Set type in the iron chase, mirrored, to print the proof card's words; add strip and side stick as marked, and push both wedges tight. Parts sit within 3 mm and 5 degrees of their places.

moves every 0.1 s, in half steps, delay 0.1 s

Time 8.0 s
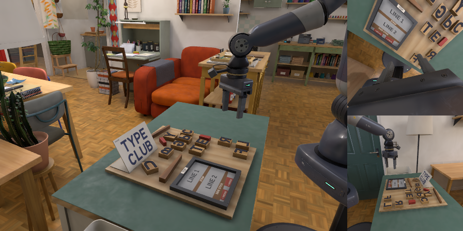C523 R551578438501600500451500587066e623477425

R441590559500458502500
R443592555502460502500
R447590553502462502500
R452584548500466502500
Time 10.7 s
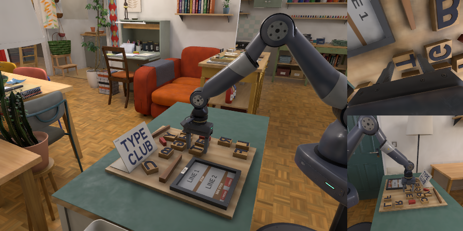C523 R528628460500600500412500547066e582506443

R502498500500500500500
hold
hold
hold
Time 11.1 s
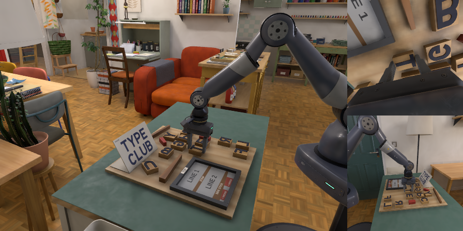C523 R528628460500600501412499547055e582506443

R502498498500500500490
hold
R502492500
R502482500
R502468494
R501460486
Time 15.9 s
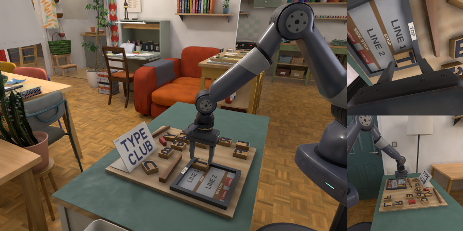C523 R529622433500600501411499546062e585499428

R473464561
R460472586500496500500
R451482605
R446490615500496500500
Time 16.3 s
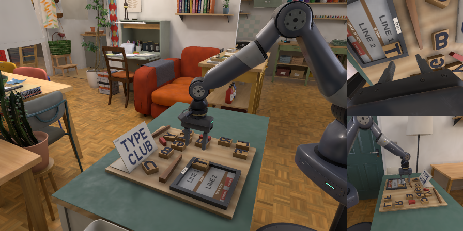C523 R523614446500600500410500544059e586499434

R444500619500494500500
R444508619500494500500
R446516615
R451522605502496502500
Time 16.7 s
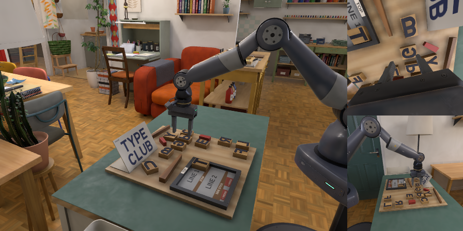C523 R510613471500600500409500541059e579511447

R460522584502496502500
R473518557
R485514531
R494510510
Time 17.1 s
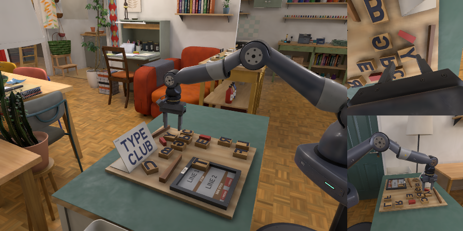C523 R501618490500600500408500539059e573528457

R500506502
hold
R502500500
hold
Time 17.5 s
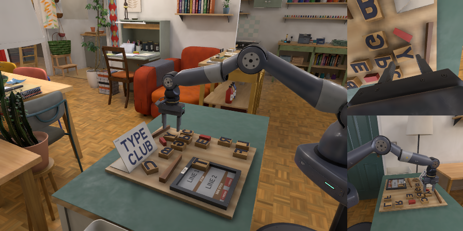C523 R500620492500600500408500539059e572531458

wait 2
R502506498
R502516498
R502528498
R502532500
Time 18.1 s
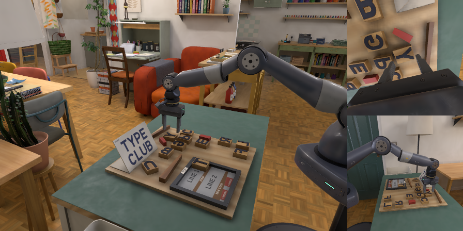C523 R500622491500600501408500539059e572532458

R502526500
R500514500
R500504500
hold
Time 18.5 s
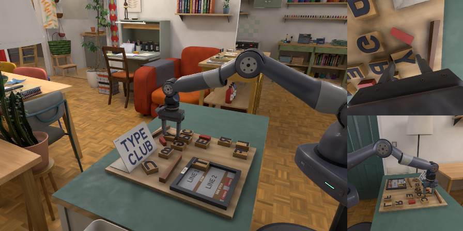C523 R500628492500600501408500539059e571535458

hold
R504498500500498500489
hold
hold
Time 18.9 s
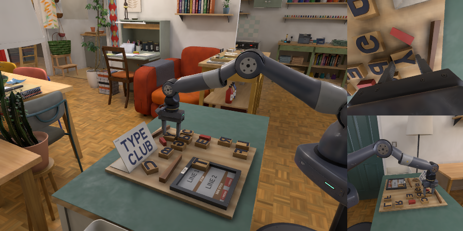C523 R500628492500600500408500538056e571535458

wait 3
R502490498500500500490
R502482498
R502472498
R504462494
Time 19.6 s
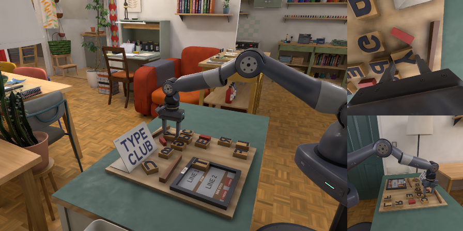C523 R500627491500600500408500538055e571534458

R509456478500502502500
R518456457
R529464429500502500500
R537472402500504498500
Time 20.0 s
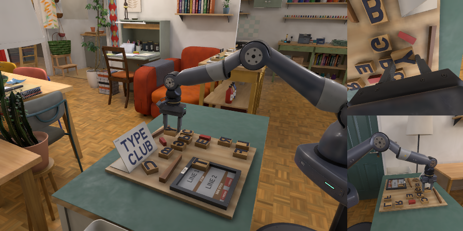C523 R502618487499600501408499539056e574525455

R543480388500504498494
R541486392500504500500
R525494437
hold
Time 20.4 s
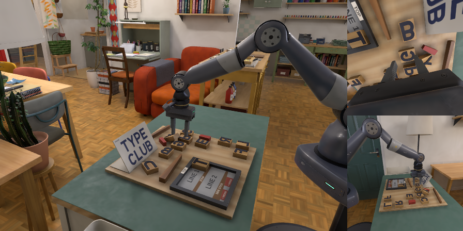C523 R510614464499600501409499542047e579509443

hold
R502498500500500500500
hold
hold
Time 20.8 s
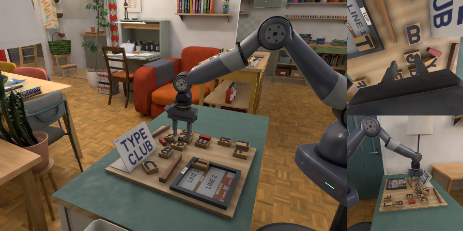C523 R511614462500600501409499542047e580508441

hold
hold
R498498506500510500507
R497496512498524498500
R493494520498544496500
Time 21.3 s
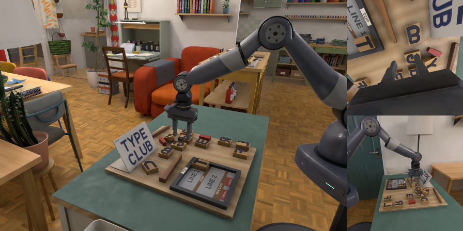C523 R511614462500600501410499545052e580508442

R487490529498562496500
R484490537498578494500
R482490543498590492500
R480492545500594490500
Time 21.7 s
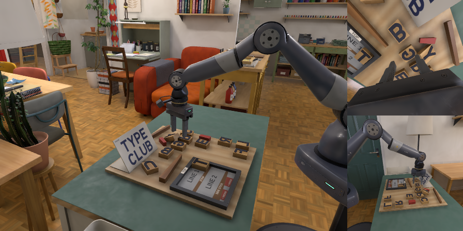C523 R508612468503600499439503579054e577513445

R480496543502594490500
R480500543503596488500
R482502541503590488500
R486506535504574490500
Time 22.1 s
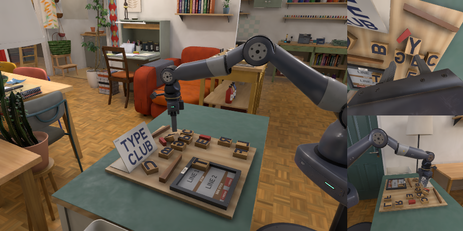C523 R503611478509599495507505600054e572524452

R491508526504558492500
R495508516504536496500
R498506508502518498500
R500504502
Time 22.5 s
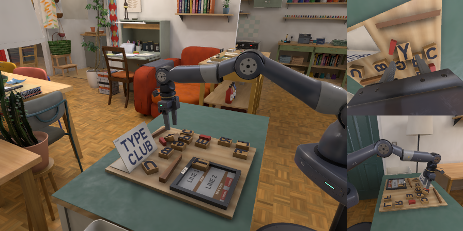C523 R501613484512599493550500587054e569536456

R502504500500502500500
hold
R502498500
hold
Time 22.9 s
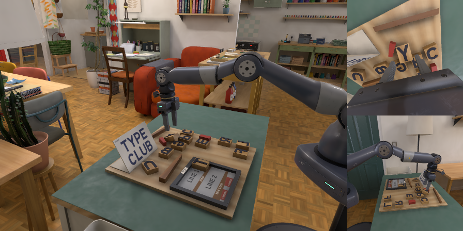C523 R500614484513599492553500585054e569537456

hold
R502506498
R502518498
R502530498502500500500
R502536500
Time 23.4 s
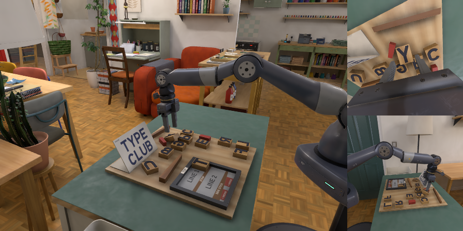C523 R500617484513599492553500585054e569538456

R502522500
R502502500
R502488500
R502486500
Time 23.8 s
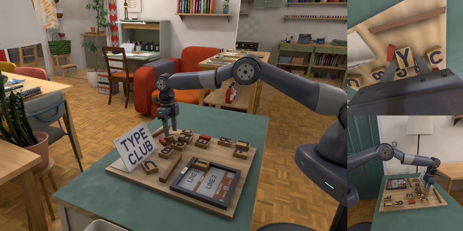C523 R500621484513599493553499585054e568540456

R502496500
R502510498
R502520498
R502518500
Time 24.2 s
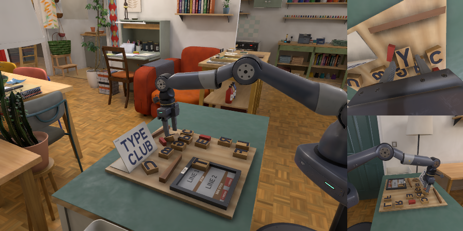C523 R500622484513599493553499585054e568540456

R502512500
R502508500
hold
hold
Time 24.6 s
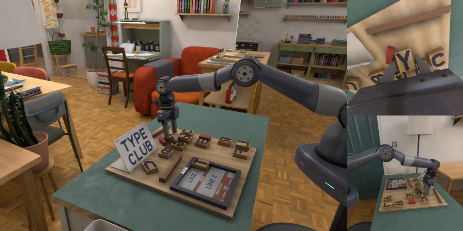C523 R500625484513599493553499585054e568542456

R502498500500500500481
hold
hold
hold
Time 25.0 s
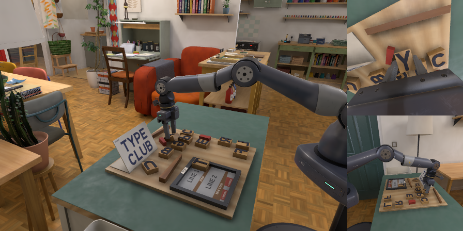C523 R500625484513599493553499585043e568542456

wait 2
R502488500500500500490
R504478496
R507468484502500504500
R514464465504498508500
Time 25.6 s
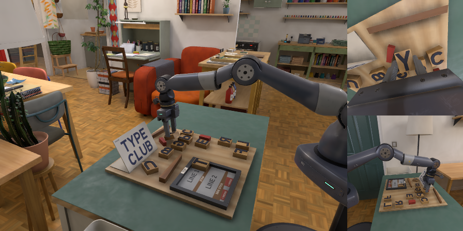C523 R501622483513599493553499585043e568541456

R521462439507498512500
R530466414509496516500
R537476396511496519500
R542484384511496523500
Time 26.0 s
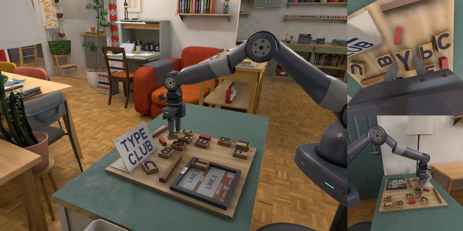C523 R505615469502600500551499586043e574519447

R544492380511496523500
R544500380513496523500
R542508382513496521500
R542510384511496521500
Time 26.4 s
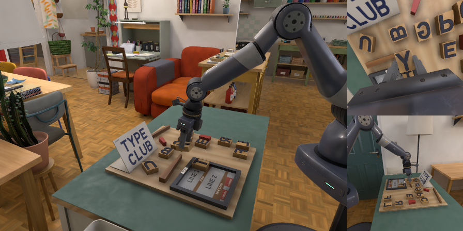C523 R514614442484598509548500588043e585500431

R537512400509496520500
R528512423509498516500
R518512449506500510500
R509510476502500506500
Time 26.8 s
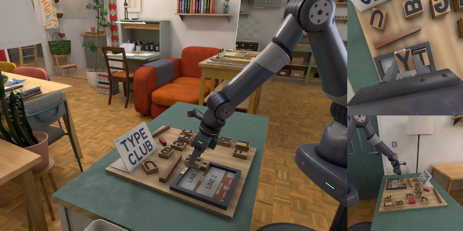C523 R521616422470594516546499589043e590494418

R506508492
R502506500
R502504502
R500502502
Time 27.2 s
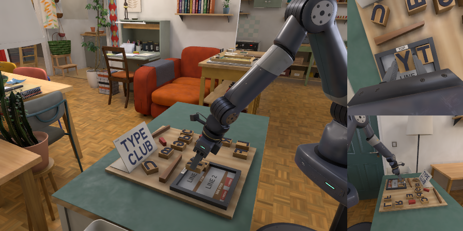C523 R522618420469594516546500589043e590494415

hold
hold
hold
R502504502
R500508500
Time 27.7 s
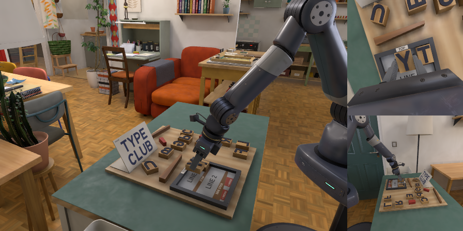C523 R522619420469594516546500589043e590495415

R500516500
R500524500
R500528502
R500524502
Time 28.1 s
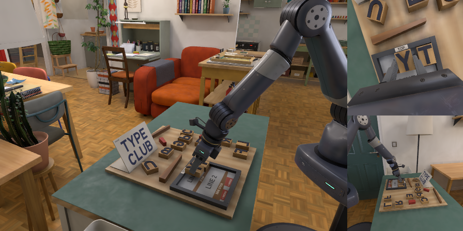C523 R522623420469594516546500589043e587497415

R500516500
R500506500
R502502502
R502502502
hold
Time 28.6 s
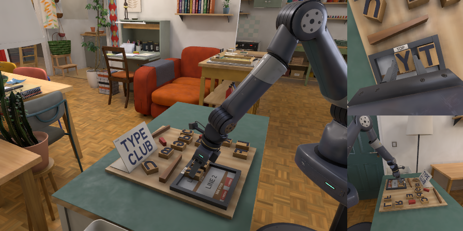C523 R522626420469594516546500589043e585499415

hold
R502498500
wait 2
R500500502
R500500502500500500510
R500498502500500500506
hold
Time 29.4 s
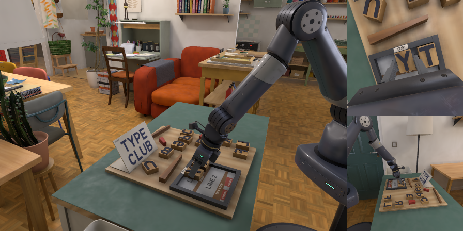C523 R522626420469594516546500589050e585499415

hold
R502498500
R502494500
R502484502
R502470502
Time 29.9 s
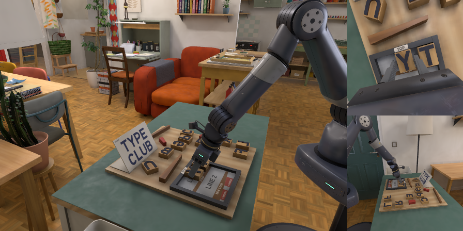C523 R522625420469594516546500589049e585499415

R502458510500494498500
R501456526502482492500
R498460548505470488517
R496468572509454484500
